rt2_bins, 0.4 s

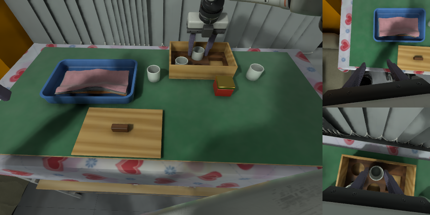R 683 -294 60, 26 -7 -96, -25 -97 0, 58. L 443 314 198, 19 -1 -98, -5 -100 0, 80. Base. Head -12 53. Camera 142 -16 456, 58 -13 -80, -22 -98 0

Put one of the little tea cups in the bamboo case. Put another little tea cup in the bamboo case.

0 128 128 143 128 128 128 140 128 128 128 128 128 128 96 128 128 128 128 128
